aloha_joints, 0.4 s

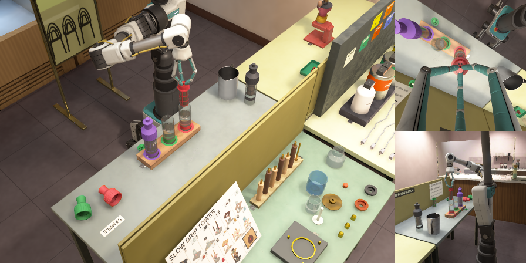R joints 130 64 -97 99 -71 111 128, 463 -309 320, 0 0 -100, 0 100 0, 8, tips 0 -10 198, 9 5 198, -9 6 198. Torso joints 266. Base. Camera 1488 -1327 1546, -46 50 -73, 74 67 -1
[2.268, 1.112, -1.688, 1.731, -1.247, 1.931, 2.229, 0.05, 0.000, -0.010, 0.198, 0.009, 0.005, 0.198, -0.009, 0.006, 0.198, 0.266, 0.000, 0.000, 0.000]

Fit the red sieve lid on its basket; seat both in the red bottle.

[2.209, 1.158, -1.699, 1.802, -1.296, 1.854, 2.237, 0.00, 0.000, 0.002, 0.194, -0.007, -0.004, 0.191, 0.007, -0.004, 0.191, 0.266, 0.000, 0.000, 0.000]
